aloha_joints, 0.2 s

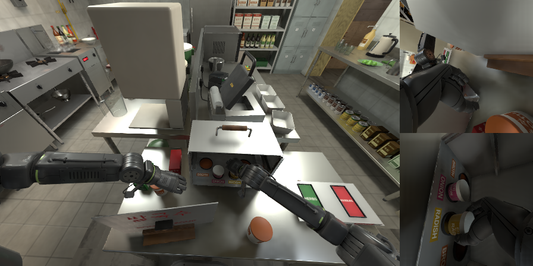R joints 25 39 -54 106 12 -53 2, 515 -148 52, 38 -32 -87, 65 76 0, 43, tips 12 10 104, 18 65 105, 3 66 105, -11 64 102, -23 61 92. L joints 83 59 -115 125 79 -28 -52, 386 119 124, 37 -7 -93, 29 95 5, 50, tips 12 -8 105, 18 -70 106, 3 -70 106, -11 -70 102, -23 -72 92. Torso joints 757. Base. Camera 135 5 671, 72 4 -70, 5 -100 0
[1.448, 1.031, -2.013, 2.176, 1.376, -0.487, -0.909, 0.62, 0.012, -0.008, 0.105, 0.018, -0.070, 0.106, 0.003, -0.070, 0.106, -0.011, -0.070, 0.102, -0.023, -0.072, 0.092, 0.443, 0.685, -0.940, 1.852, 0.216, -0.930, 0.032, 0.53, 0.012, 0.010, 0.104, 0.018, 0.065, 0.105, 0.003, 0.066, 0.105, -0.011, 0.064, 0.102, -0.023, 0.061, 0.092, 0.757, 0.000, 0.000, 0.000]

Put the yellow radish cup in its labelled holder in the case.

[1.448, 1.031, -2.013, 2.176, 1.377, -0.487, -0.909, 0.62, 0.012, -0.008, 0.105, 0.018, -0.070, 0.106, 0.003, -0.070, 0.106, -0.011, -0.071, 0.102, -0.023, -0.072, 0.092, 0.441, 0.682, -0.940, 1.843, 0.215, -0.920, 0.032, 0.35, 0.012, 0.023, 0.103, 0.017, 0.057, 0.104, 0.003, 0.061, 0.105, -0.010, 0.062, 0.102, -0.023, 0.062, 0.092, 0.757, 0.000, 0.000, 0.000]
